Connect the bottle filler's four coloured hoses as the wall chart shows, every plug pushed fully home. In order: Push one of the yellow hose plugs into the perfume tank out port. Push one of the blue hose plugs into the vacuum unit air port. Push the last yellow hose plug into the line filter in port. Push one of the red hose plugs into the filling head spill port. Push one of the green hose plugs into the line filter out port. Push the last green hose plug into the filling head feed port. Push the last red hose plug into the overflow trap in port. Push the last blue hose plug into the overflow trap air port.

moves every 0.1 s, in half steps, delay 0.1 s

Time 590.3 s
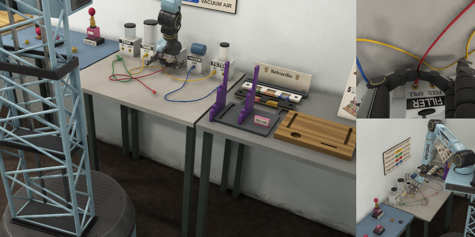C531 R493697704500595531410486542000t500493658i530605672m500513660r470594677e492518659

R504498508498498500500
R504500506
R502500506
R502502506
R502502506
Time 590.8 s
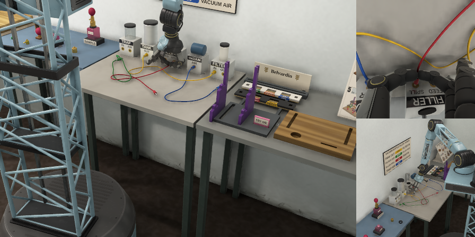C531 R494697706499596530410487541000t500493658i530605672m500513660r470594677e492518659

R504500508
R504498508
Rt500509494m500485492r500501500
Rt500511493m500482490
Rt500512492m500480488
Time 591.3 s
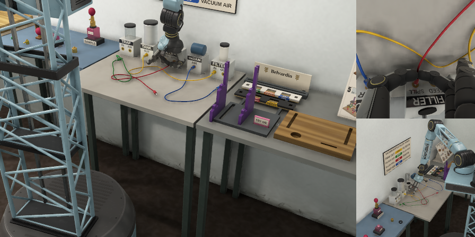C531 R494697707499596529410487541000t500493658i530605672m500513660r470595676e492518659

Rt500514490m500478486
R504500506t500516488m500474482
R506500510
R508500514
R510498518m500474483
R512498520r500499500
